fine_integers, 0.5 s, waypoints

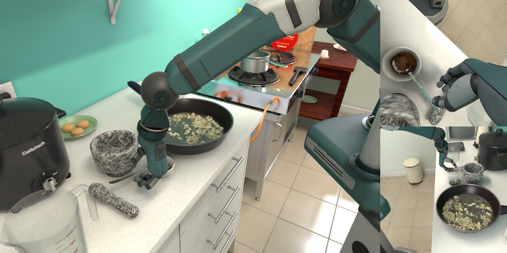R 125 654 76, 48 55 -68, -62 -34 -71, 20, tips 15 29 125, 24 64 125, 6 65 125. Camera -420 647 530, 83 -19 -53, -23 -97 0
12463,65415,7566,-20692,10842,-2372,2013,1512,2944,12465,2362,6449,12531,614,6465,12543

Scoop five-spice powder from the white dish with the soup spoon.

13293,67532,6057,-21210,13497,-4126,2028,1511,2922,12468,2360,6455,12530,612,6483,12550
